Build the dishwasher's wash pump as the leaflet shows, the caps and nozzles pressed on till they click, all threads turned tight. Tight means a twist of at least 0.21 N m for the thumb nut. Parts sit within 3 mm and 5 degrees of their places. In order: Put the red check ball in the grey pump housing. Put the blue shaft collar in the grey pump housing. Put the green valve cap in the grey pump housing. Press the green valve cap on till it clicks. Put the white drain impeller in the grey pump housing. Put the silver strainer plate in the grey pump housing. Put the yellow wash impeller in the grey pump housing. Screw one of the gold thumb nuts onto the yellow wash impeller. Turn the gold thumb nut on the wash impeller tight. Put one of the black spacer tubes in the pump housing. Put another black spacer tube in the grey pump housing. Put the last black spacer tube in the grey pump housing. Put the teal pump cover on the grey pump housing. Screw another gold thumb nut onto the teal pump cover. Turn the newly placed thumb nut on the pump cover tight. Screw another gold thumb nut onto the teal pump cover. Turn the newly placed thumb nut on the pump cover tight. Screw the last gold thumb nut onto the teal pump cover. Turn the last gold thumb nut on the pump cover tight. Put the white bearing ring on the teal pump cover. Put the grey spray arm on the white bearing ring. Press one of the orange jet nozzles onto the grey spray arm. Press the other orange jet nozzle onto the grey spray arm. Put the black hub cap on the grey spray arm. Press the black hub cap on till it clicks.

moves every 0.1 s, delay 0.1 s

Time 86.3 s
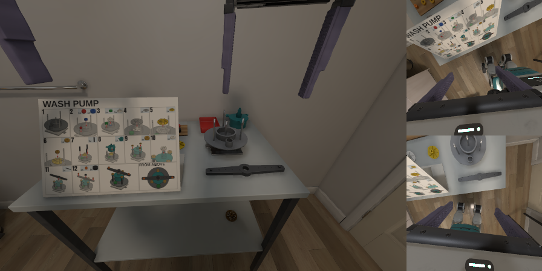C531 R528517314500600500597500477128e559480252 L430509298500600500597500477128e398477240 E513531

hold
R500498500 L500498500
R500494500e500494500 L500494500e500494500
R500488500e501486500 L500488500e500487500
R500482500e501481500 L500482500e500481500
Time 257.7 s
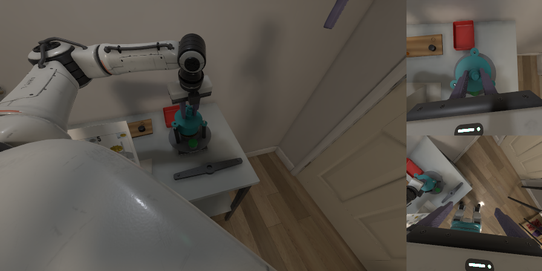C547 R558510300500600500582500443128e564473231 L484590357487593533593500538035e418532331 E535548

L495512501e495500498
L495512502
L494512501
L494512499
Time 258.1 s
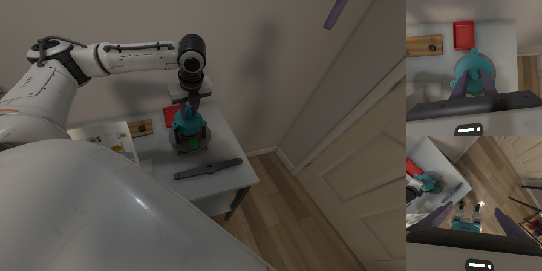C547 R558510300500600500582500443128e564473232 L484590357487593533593500538035e418532331 E535548

L495512501
L497512502
L497512501
L497512500
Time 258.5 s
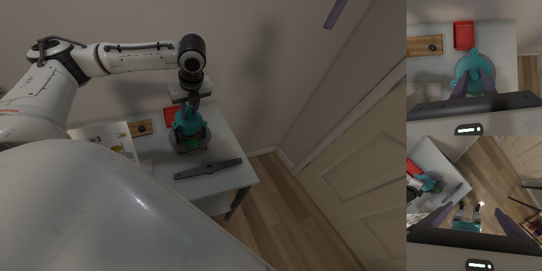C547 R558510300500600500582500443128e564473232 L484590357487593533593500538035e418532331 E535548

L495512500
L493512502
L494512501
L495512501
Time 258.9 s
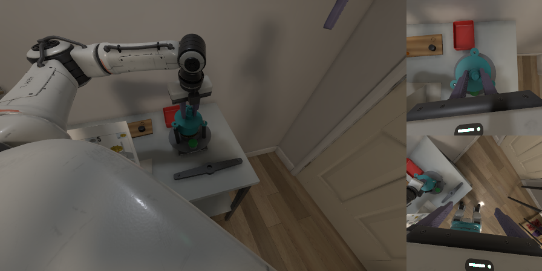C547 R558510300500600500582500443128e564473231 L484590357487594533592500538035e418532331 E535548

hold
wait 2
L495509501
L495506501
L495502501
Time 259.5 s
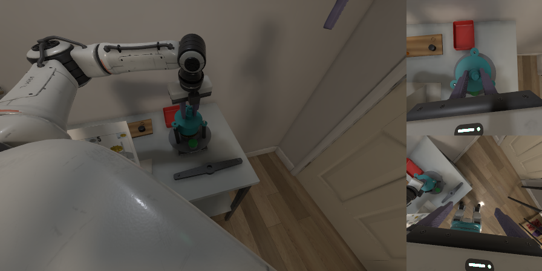C547 R558510300500600500582500443128e564473231 L484590357487594533592500538035e418532331 E535548

L496498501
L496494502
L497490502
L498490501
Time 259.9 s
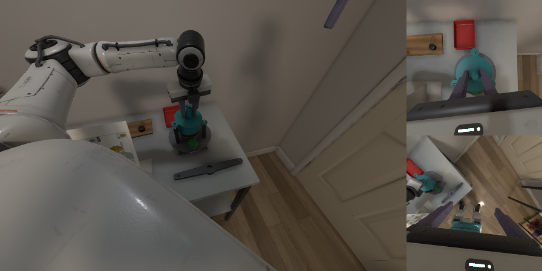C548 R558510300500600500582500443128e564473231 L484589357487594531592499539035e417531330 E535548

L498492501
hold
L498498501
hold
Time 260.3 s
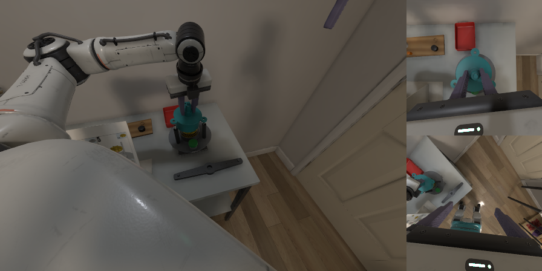C548 R558510300500600500582500443128e565473231 L483586357487594532592500539034e418530330 E535548

hold
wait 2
L500501499500499499500
L500501499499499497500
L500502499499498494500
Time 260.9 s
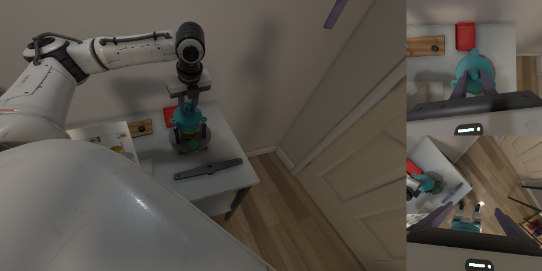C548 R558510300500600500582500443128e565473231 L483586357487594532592499540034e418530330 E535548

L500503498498498492500
L500502498498498493500
L500501499499498495500
hold
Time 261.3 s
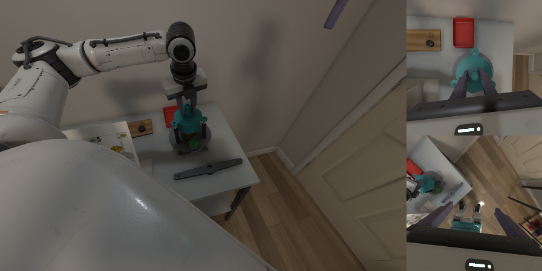C548 R558510300500600500582500443128e565473231 L483587356496596529590491542034e412532328 E535548

hold
L500500500
hold
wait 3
L500502500
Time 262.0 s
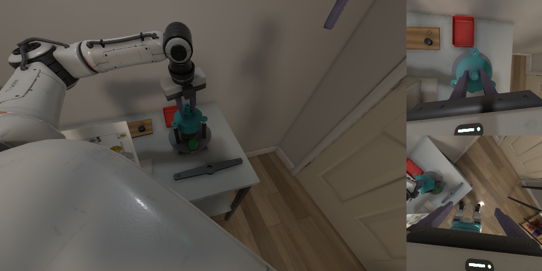C548 R558510300500600500582500443128e565473231 L483587356497596529590490543034e411532328 E535548

L499504500500501499500
L499506500
L500505500
L500503500
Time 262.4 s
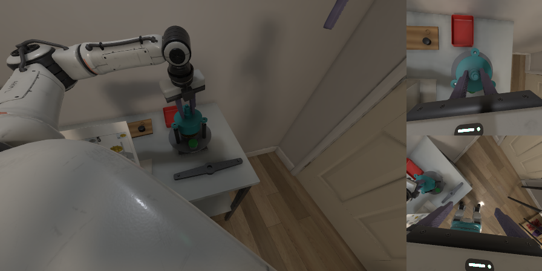C548 R558510300500600500582500443128e565473231 L483589356498596529590489543034e410533327 E535548

L500501500
hold
hold
L500502500
L500504500
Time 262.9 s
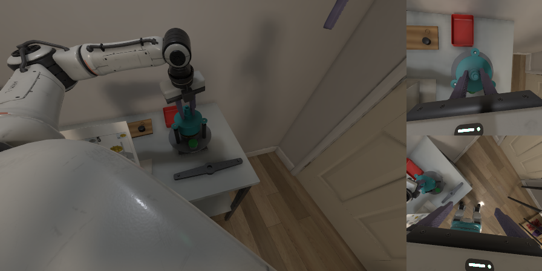C548 R558510300500600500582500443128e565473231 L483590356498596529590489542034e410533327 E535548

L500506500
L500507499
L500507499
L500504500
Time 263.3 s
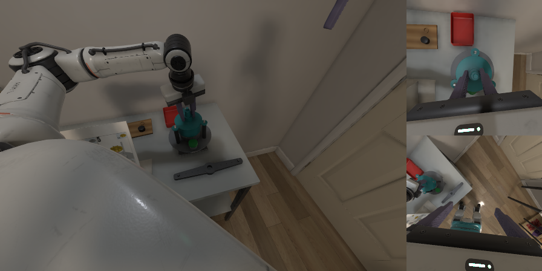C548 R558510300500600500582500443128e565473231 L483592356498596529590489542034e410534327 E535548

L500502501
hold
L500500500
hold
L500500500500500500510
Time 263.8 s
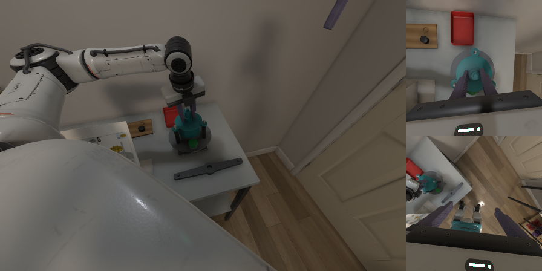C548 R558511300500600500582500443128e565473231 L483593356498596528590489543034e410534327 E535548

hold
hold
hold
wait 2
L500496500
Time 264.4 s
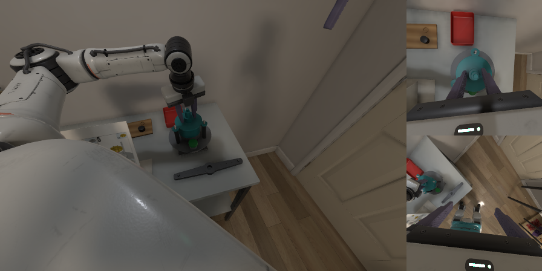C548 R558510300500600500582500443128e565473231 L483593356498596528590490543044e410534327 E535548

L500489500
L500480500
L500473500e501488500
L500471500
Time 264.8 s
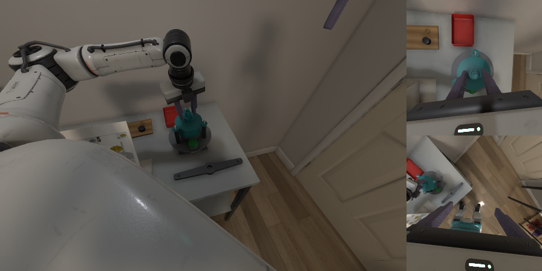C548 R558511300500600500582500443128e565473231 L483589356498596528590489543044e411533327 E535548

L499474500
L493483500
L485492500499500500500
L471499500498500500500
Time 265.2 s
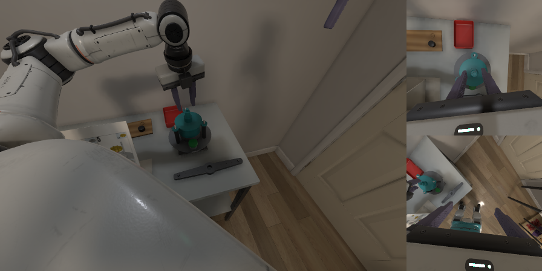C548 R558510300500600500582500443128e564473231 L482578356498596528590489543044e410529327 E535548

L459502499497499500493
L449506499496499500500
L443509499496499500500
L440512499495499500500
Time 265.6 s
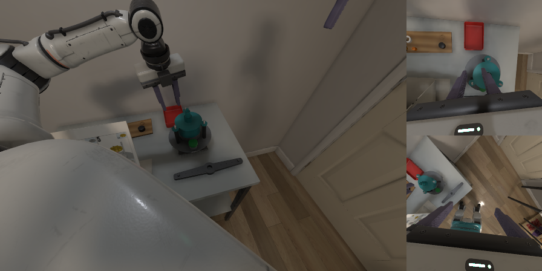C548 R558510300500600500582500443128e565473231 L465578356498597524590491544044e397532318 E535548

L440514499495499500500
L440515499496499500500
L440516499496499500500
L441518499495499500500e481509463
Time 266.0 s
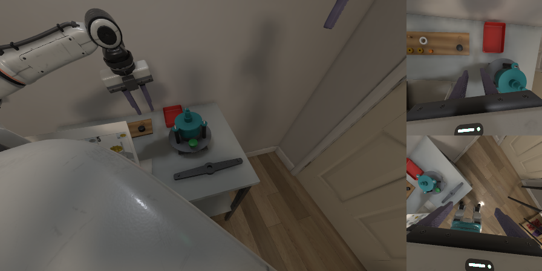C548 R558510300500600500582500443128e565473231 L439584356499598518589493545037e381536300 E535548

L442520500496500500500e485509467
L442522500496500500500
L442524499496499501500
L444526499496499501500
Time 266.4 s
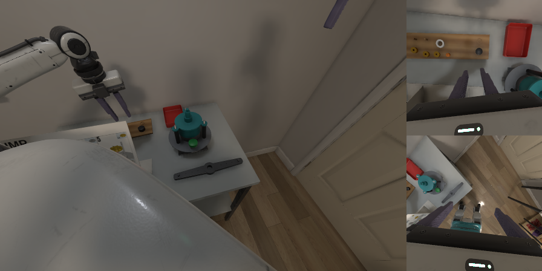C548 R558510300500600500582500443128e565473231 L413593355500599511589495546037e374539285 E535548

L445527499496499500500
L447529499496499500500e497502489
L449531499497500500500e499504495
L456530500497500500500e500502499
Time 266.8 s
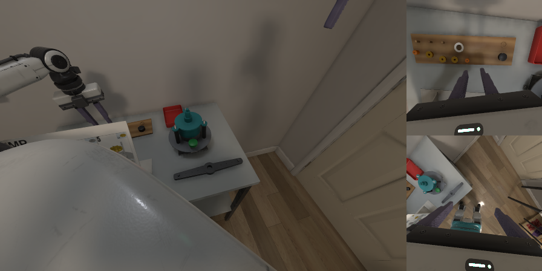C548 R558510300500600500582500443128e564473231 L389605355500600504588498548037e372538279 E535548

L464527500498499501500e501501503
L474521500
L484514501499500501500
L492508500
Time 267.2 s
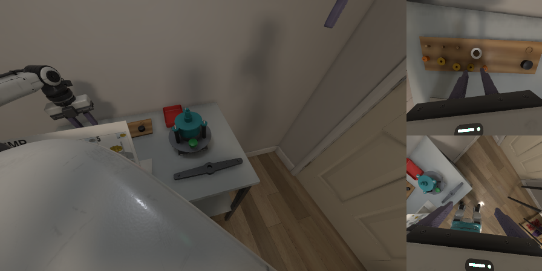C548 R558510300500600500582500443128e564473231 L373616354500600501588499548037e372540279 E535548

L496504500
hold
hold
hold
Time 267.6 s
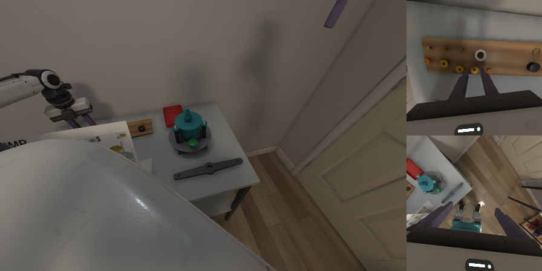C548 R558510300500600500582500443128e564473231 L370619354500600500588500548037e372540280 E535548

L499502500
L498505500
L499509500
L500512499
L500515500
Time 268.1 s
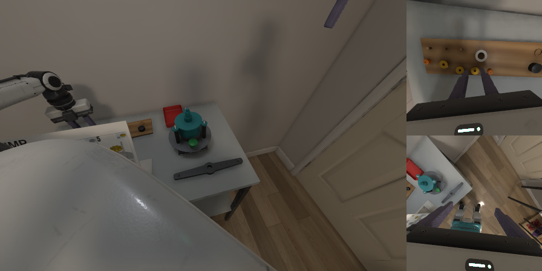C548 R558510300500600500582500443128e564473231 L370621354500600500588500548037e373540281 E535548

L500517500
L500514500
L500509500
hold
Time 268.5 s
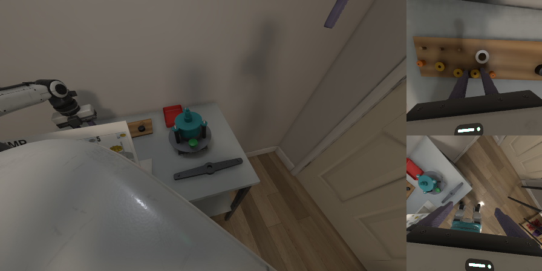C548 R558510300500600500582500443128e564473231 L370628354500600500588500548037e373540282 E535548

hold
L500500500500500500477
hold
L500501500
hold
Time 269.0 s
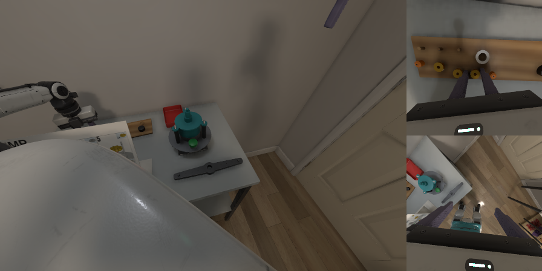C548 R558510300500600500582500443128e564473231 L370629354500600500588500548034e373540282 E535548

hold
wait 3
L500496500
L501491500
L504488501500499500500
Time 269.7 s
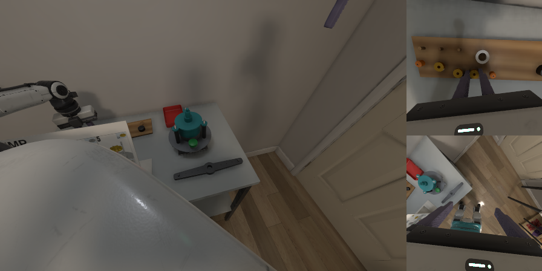C548 R558510300500600500582500443128e564473231 L370627354500600500588500548026e373540282 E535548

L510486502500497500500
L521482504500493500500
L533479505500490500500e501501503
L544476507500487500500e502501506
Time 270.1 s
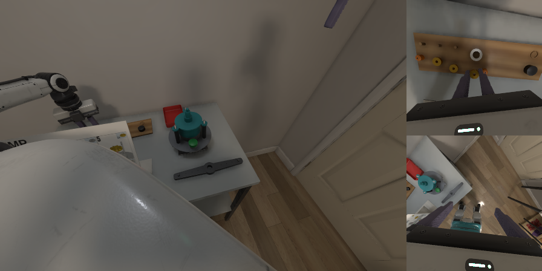C548 R558510300500600500582500443128e564473231 L377621355500600500584500555026e373539281 E535548

L550475508500484499500e504499512
L553475508499483499500e506498517
L554475509499483499500e508498521
L555477509500483500500
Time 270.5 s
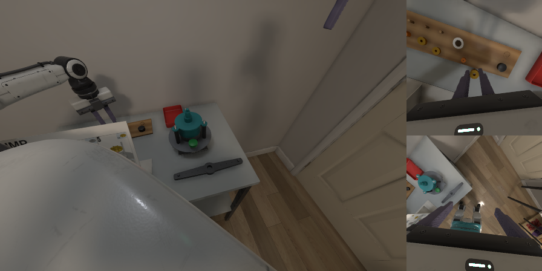C548 R558510300500600500582500443128e565473231 L399610359500600500569500573026e374539286 E535548

L556478508500483500500
L556479508500482499500
L555480509500482499500
L555481509500482499500
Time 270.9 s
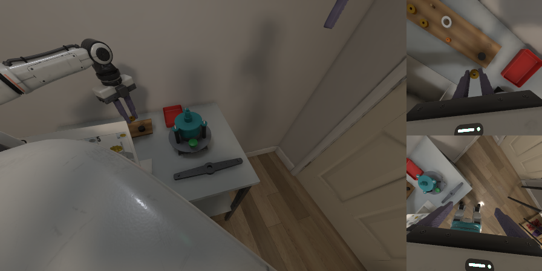C548 R558510300500600500582500443128e564473231 L423600363500600500548500588026e380537298 E535548

L556482509500482499500
L557484509500482500500
L557485509500482500500
L557487509500482500500e537489531
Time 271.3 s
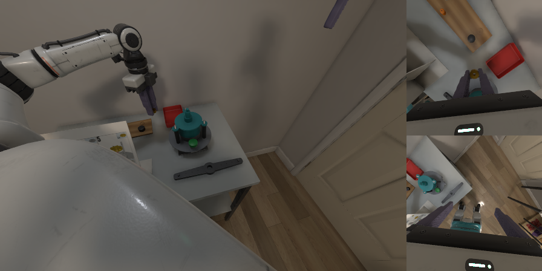C548 R558510300500600500582500443128e564473231 L447593367499600500523500597026e392534313 E535548

L556490509500482499500e537488527
L551493509501483499500
L544496507501486499500
L533499505500490500500
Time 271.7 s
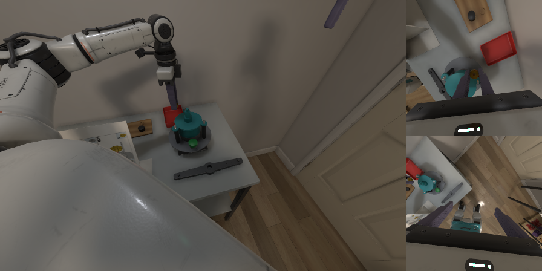C548 R558510300500600500582500443128e564473231 L471589370500600500497500600026e408530326 E535548

L521500504500493500500
L511500502
L505500501501498499500
hold
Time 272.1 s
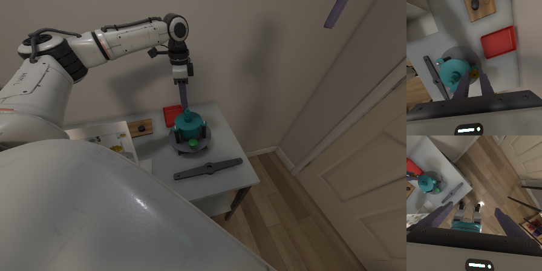C548 R558510300500600500582500443128e564473231 L479589372500600500488500599026e417529330 E535548

L500500500500500500500
hold
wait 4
L500501500500503500500
L499503500500505500500
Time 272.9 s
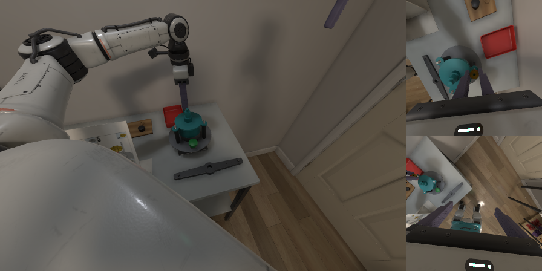C548 R558510300500600500582500443128e564473231 L479589372500600500488500599026e417529330 E535548

L499506500
L500509500500501500500
L500510500
L500509500
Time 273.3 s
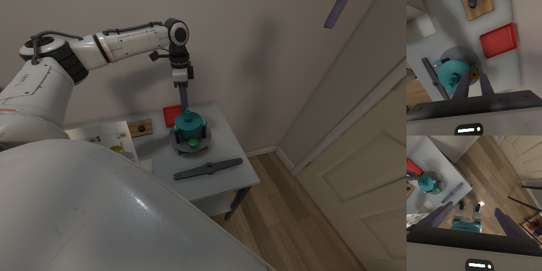C548 R558510300500600500582500443128e564473231 L479592372500600500492500600026e417530330 E535548

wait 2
L500500500
hold
L500500500500502500500
L500500500500513500500
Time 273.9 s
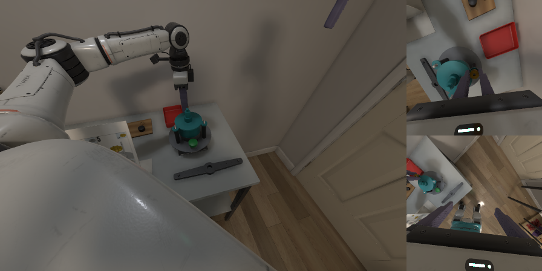C548 R558510300500600500582500443128e564473231 L479594372500600500492500600026e417531330 E535548

L500500500500526500500
L500500500500541500500
L500500500500553500500e500499500
L500500500500559500500
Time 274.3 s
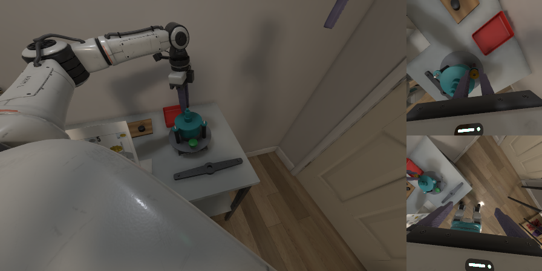C548 R558510300500600500582500443128e564473231 L479594372500600500529500596026e417531330 E535548

L500500500500560500500
L500500500500560500500e499499499
L500500500500560500500
L500500500500560500500
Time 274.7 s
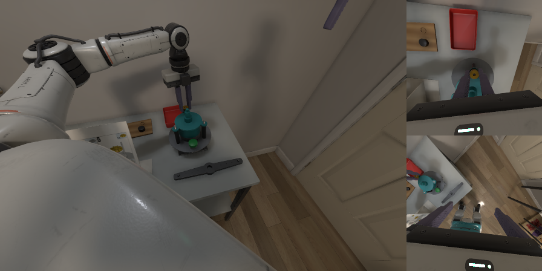C548 R558510300500600500582500443128e564473231 L479594372500600500593500538026e417531330 E535548

L500500500500560500500
L499500500500560500500e500499500
L499500500500560500500
L499500500501559500500
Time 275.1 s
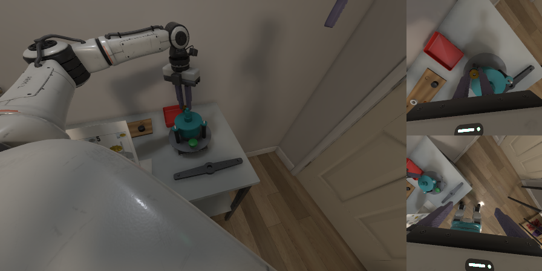C548 R558510300500600500582500443128e564473231 L479594372500600500587500451025e417531330 E535548

L499500500501559500500
L499500500500560500500e500499500
L499500500501560501500
L499500500501560500500
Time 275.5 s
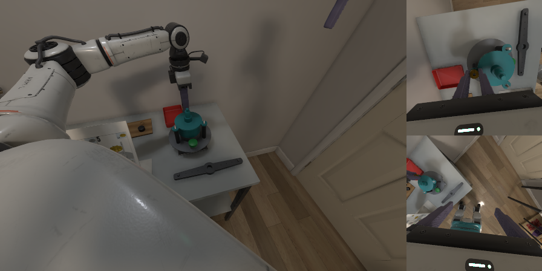C548 R558511300500600500582500443128e564473231 L479594372500600500516499401025e417532330 E535548

L499500500500560500500e499498499
L499500500501560500500
L499500500501560500500
L499500500500560500500
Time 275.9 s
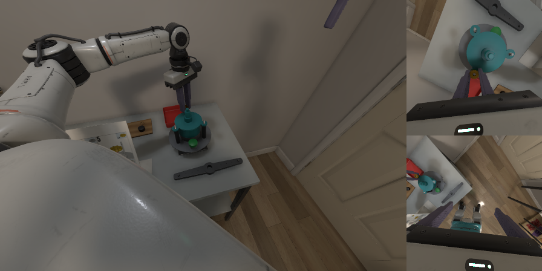C548 R558510300500600500582500443128e564473231 L479594372500600500433500426025e417531330 E535548

L499500500500560500500
L499500501501560500500e500498500
L499500501500557500512
L499500501500547500500
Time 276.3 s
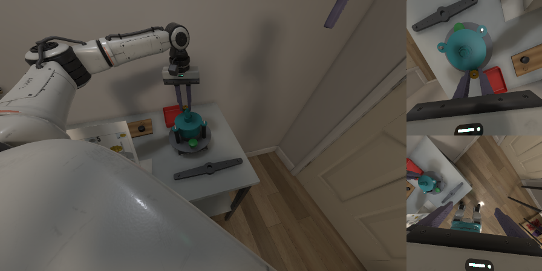C548 R558510300500600500582500443128e564473231 L479594371500600500400500507025e417532330 E535548

L499500501501532500500
L500500500500506500500
L501500500500481500500
L501500500500460500500
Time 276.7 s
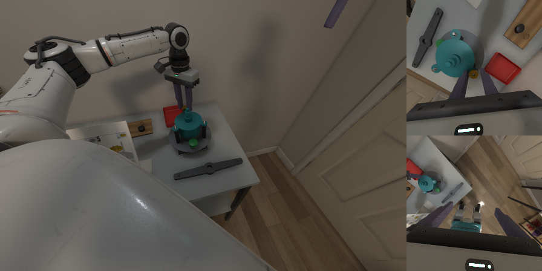C548 R558510300500600500582500443128e565473231 L479594372500600500413500550037e417532330 E535548

L500500500500446500500e499496499
L500500500500441500500
L500500500500440500500
L501500500500440500500
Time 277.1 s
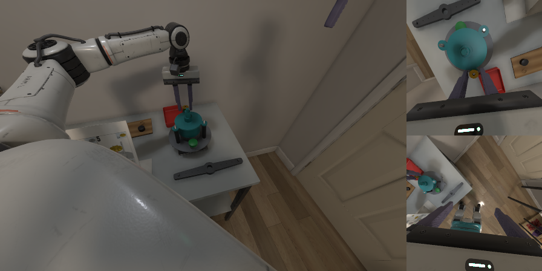C548 R558510300500600500582500443128e564473231 L479594372500600500402500480037e417531330 E535548

L500500500500440500500
L500500500500440500500e500499500
L500500500500440500500
L500500500500441500500
